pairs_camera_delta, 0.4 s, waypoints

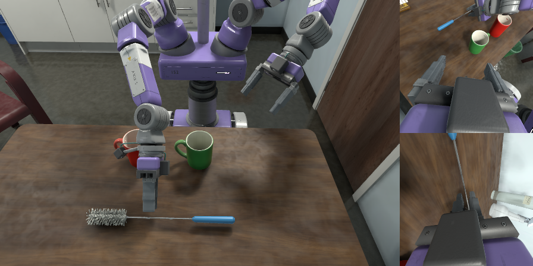R -126 184 617, -1 100 -6, -1 -6 -100, 17. L 164 -91 668, -60 79 15, -62 -57 54, 94. Camera 1369, 0 -69 -73

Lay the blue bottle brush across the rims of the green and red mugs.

R: position x=-2 y=+26 z=-1 rotation rx=-0.2 ry=+0.4 rz=+0.4 grip=-17 | L: position x=+0 y=-1 z=+0 rotation rx=-0.3 ry=-0.1 rz=+0.0
